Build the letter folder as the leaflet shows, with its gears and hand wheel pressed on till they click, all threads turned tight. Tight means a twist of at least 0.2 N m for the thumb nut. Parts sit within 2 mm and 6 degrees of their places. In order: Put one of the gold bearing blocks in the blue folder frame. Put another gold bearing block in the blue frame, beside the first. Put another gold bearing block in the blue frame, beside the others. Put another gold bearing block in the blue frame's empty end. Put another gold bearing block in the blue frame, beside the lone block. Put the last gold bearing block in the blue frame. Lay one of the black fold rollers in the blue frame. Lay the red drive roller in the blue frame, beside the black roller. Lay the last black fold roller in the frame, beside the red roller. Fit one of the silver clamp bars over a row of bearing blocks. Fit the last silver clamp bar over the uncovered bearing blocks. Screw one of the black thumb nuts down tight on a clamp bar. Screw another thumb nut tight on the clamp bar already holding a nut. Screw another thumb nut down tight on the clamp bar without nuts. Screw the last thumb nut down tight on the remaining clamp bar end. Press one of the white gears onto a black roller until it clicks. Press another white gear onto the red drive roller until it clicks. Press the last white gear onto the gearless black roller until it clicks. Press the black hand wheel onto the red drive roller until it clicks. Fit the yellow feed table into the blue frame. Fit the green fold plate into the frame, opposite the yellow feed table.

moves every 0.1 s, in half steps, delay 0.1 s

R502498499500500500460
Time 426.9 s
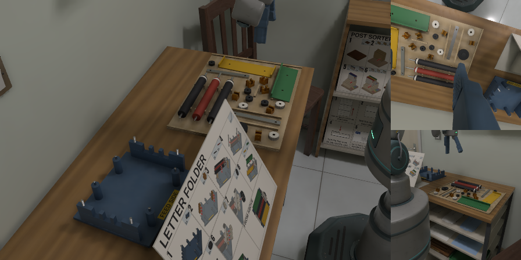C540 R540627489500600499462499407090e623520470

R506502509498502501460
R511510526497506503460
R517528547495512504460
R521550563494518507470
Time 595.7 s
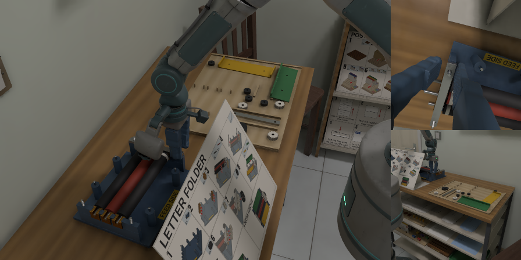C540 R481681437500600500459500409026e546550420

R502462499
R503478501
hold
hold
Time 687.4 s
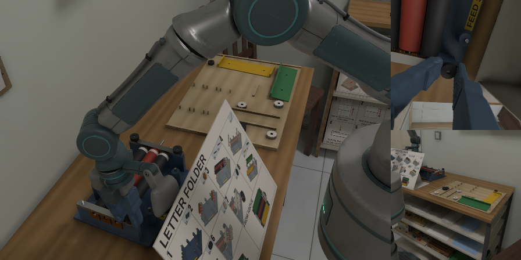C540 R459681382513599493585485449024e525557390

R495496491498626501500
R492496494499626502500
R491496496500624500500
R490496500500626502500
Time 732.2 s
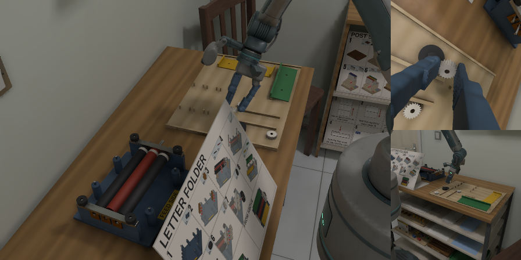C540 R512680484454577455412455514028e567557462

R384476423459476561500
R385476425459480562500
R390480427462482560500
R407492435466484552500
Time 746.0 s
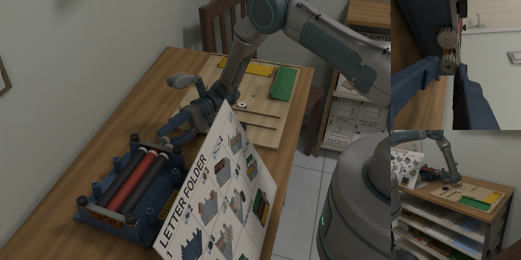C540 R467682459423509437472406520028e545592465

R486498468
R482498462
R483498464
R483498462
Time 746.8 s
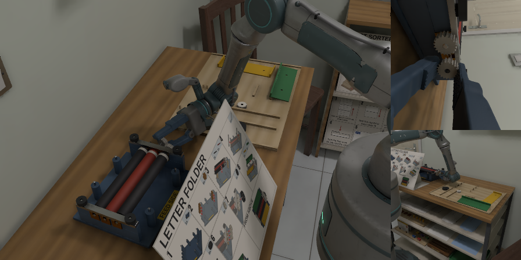C540 R465682456423510437472406520029e542591463

R500498489
R501498494
hold
R499498493
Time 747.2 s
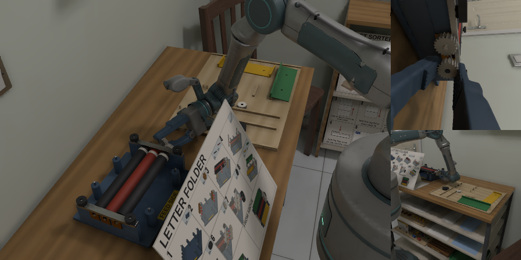C540 R466682455423509436472406520029e543591463

hold
hold
R497498492497488501500
R496498489497476503500
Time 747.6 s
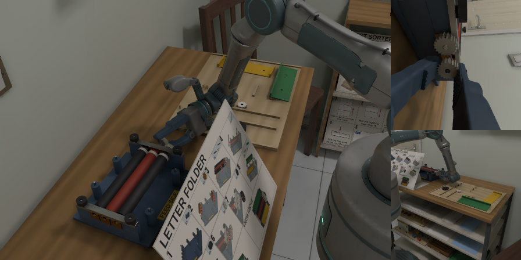C540 R466682455424509436472406520029e543592463

R495498487496470505500
R495498484496472503500
R492498479499482502500
R492498477
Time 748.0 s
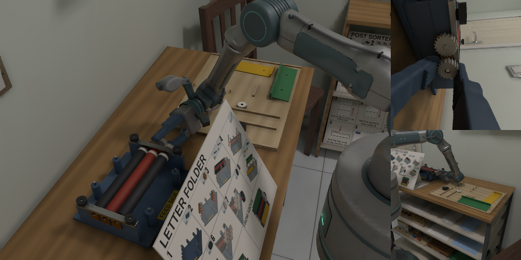C540 R464682453438506421469406517029e540600463

R491498476
R491498478
R493498482
R495498484
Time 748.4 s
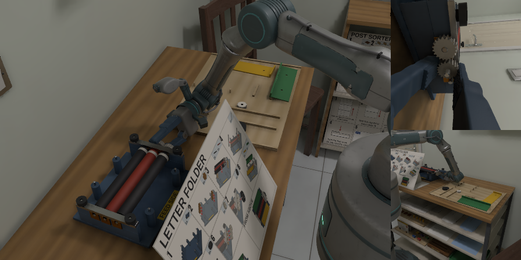C540 R464682451438506421470406517029e539600462

R498498489
R502498497
R506498502
R509498504
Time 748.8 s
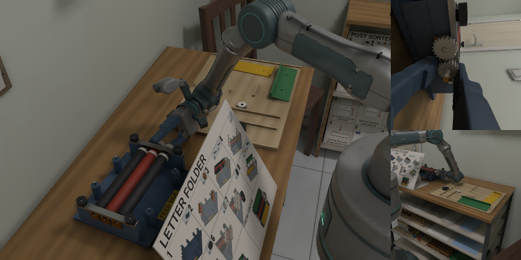C540 R464682451438506421470406517029e539600462

hold
R505498504
hold
R503498500500500500500
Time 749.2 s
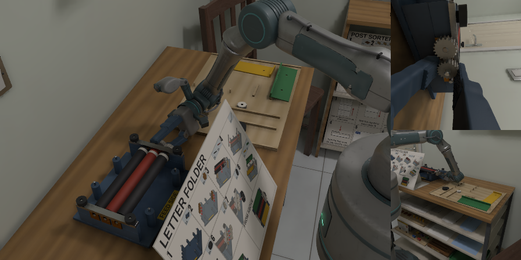C540 R464682452438506421470406517029e540600462

hold
hold
R503498500
R502498501
hold
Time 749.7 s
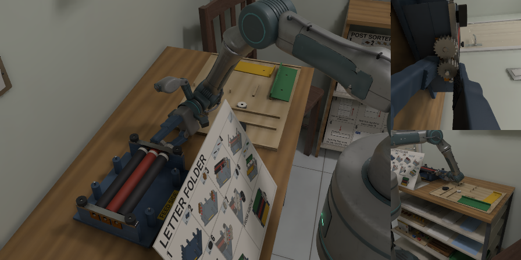C540 R465682452438506421470406517029e540600463

R503498500
hold
hold
hold
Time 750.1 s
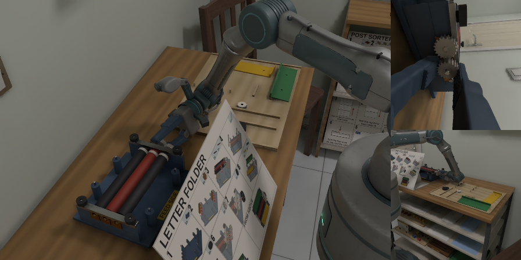C540 R465682452438506421470406517029e540600463

R498498499
R497498498500498500500
R494498491
R493498482
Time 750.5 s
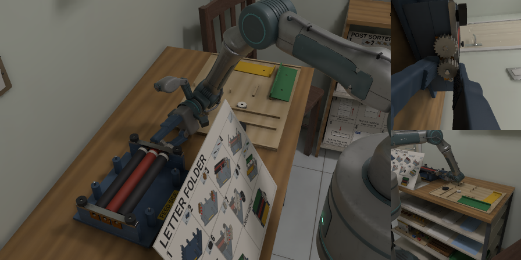C540 R464682452439506421470406517029e540601463

R493498477
R491498478
R493498480
R493498482
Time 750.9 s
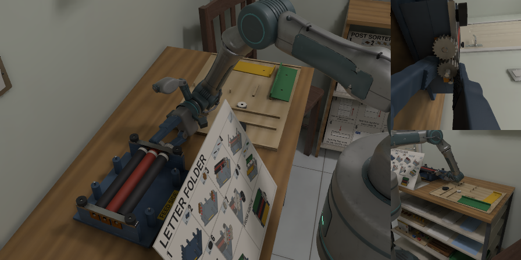C540 R464682451439505421470406517029e539600462

R498498489
R504498495
R507498500
R509498504
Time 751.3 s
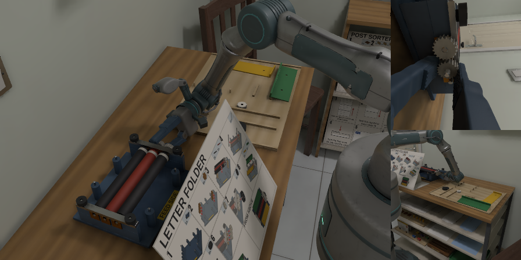C540 R464682451439506421470406517029e539600462

R509498504
hold
hold
hold
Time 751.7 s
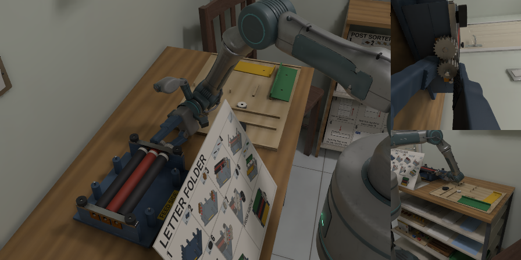C540 R464682452439505421470406517029e539600462

R502498494
R499498492
R500498490
hold
hold
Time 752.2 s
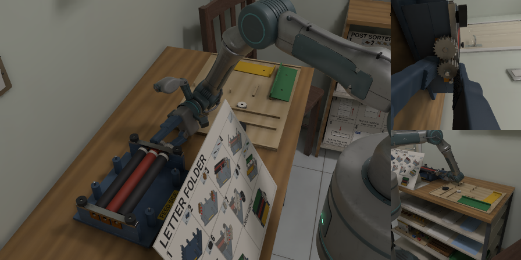C540 R464682451439506421470406517029e539600462

hold
R501498496
R502498497
hold
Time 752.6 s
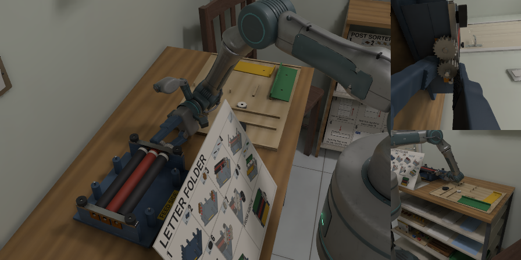C540 R464682451439506421470406517029e539600462

hold
R502498497502500501510
hold
hold
hold
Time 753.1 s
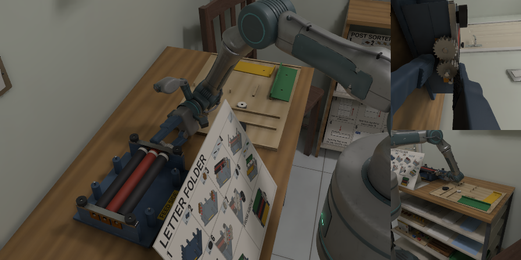C540 R464682451439506421470406516039e539600462

hold
R501496498
R503494502
R508494513
R514496525
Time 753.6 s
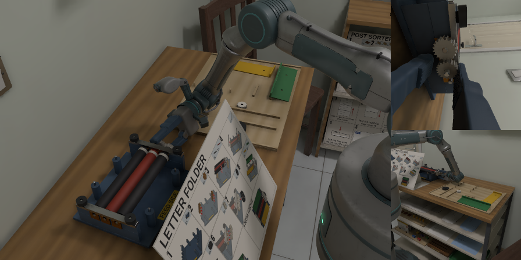C540 R465682452439506421470406516039e540600463

R518496536
R516496532
hold
hold
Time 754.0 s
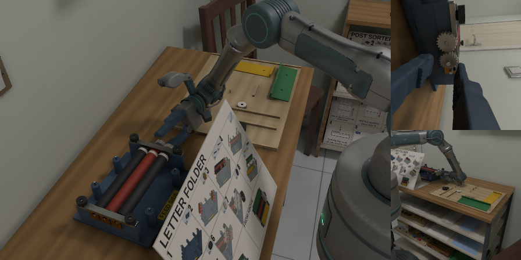C540 R467682458439506421470406516039e543602465

hold
hold
R502496501507512500500
R502496501513524500500
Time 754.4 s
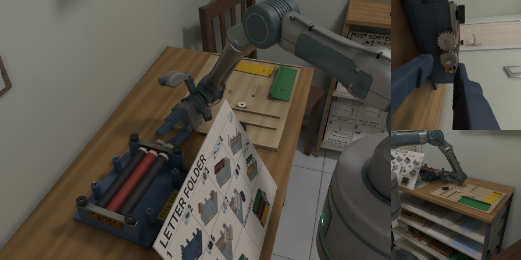C540 R467682458439506421470406516039e543602465

R499494492513522499500
R494498480508512498500
R487498474
R489498475
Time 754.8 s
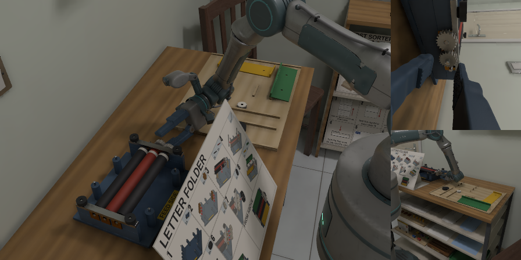C540 R466682457429512431472405513039e543592463

R496498482500500500500
R500498491
hold
hold
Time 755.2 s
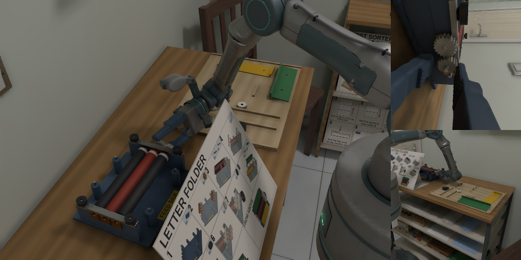C540 R465682454429512431472405513039e542592463

R501498498500500500477
R502500496
hold
hold
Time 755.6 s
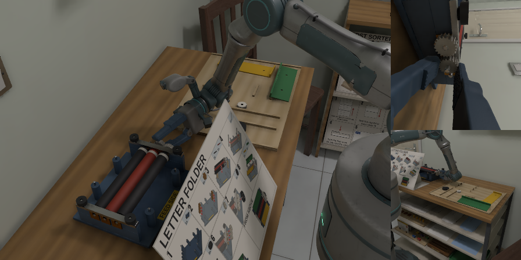C540 R465682454429512431472405513028e542592463

hold
hold
R498496492
R494496485
R494496481
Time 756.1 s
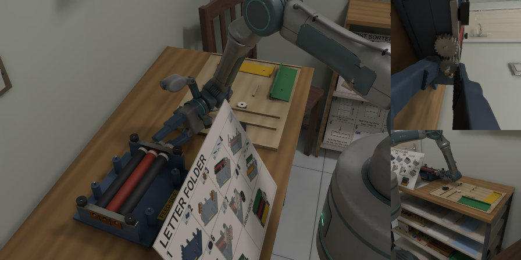C540 R465682453429512431472405513028e541592462

R496498482
R498496487
R497498489
R500498496
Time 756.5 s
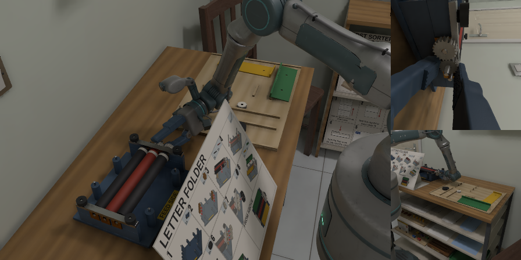C540 R464682452429511431472405514028e541591462

R504498502
R505498507502500501500
R506498510
R507498508
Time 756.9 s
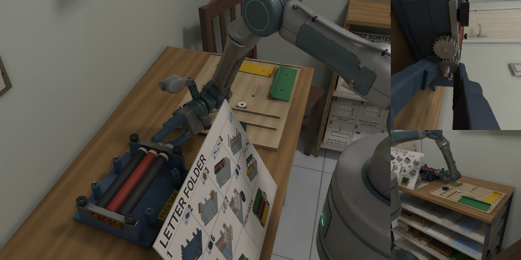C540 R465682453429511431472405514028e541592462

hold
hold
R502498496
R499498493
R499498493
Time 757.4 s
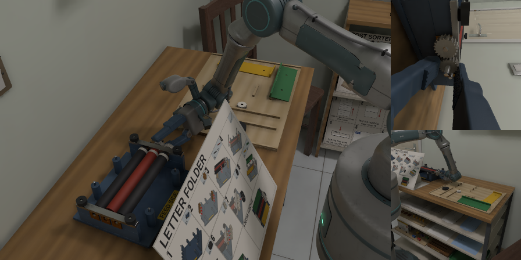C540 R465682453429511431472405514028e541592462

R499498493
hold
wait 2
R500498496501500498510
hold
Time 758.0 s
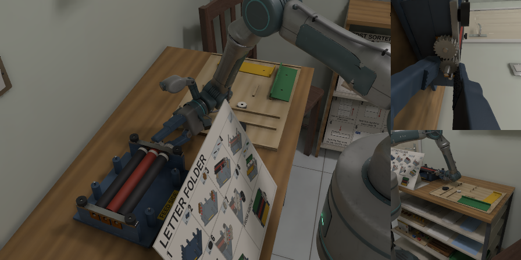C540 R465682453429511431472405514028e541592462

hold
hold
hold
hold
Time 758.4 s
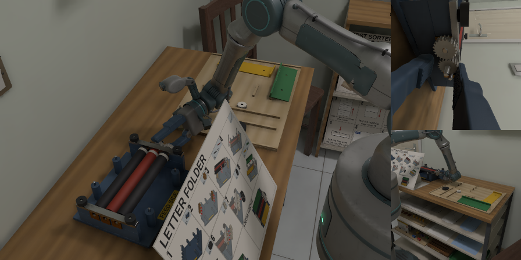C540 R464682453429512431472405513038e541592462

R501496498
R499494497
R503494504
R509494514
R514496525
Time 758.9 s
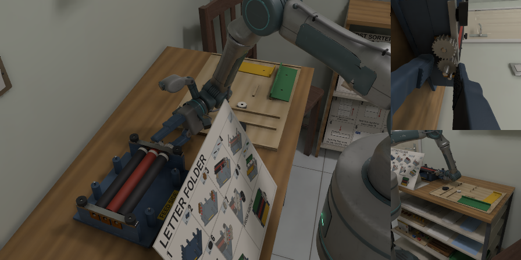C540 R465682453429512431471405513038e541591462

R518496535
R516498529
R509496516
hold
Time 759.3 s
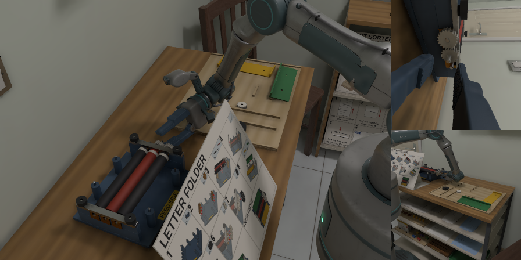C540 R468682460429512431471405513038e544593465

hold
R500498496
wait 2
R509478505503502495497
R523460517509508484500
